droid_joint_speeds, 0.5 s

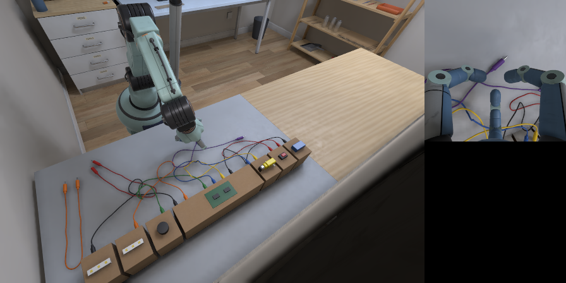R joints 5 13 87 20 84 -77, 454 47 47, -26 34 -90, 41 89 21, 31, tips 0 -23 133, 20 12 132, -20 12 132. Torso joints 25. Base. Camera 885 -189 636, -50 38 -78, 54 84 6

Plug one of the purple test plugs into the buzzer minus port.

[-0.07, -0.01, 0.09, -0.09, -0.16, -0.05, 0.83, 0.000, 0.008, -0.003, -0.007, -0.005, -0.002, 0.008, -0.005, -0.002, 0.000, 0.000, 0.000, 0.000]
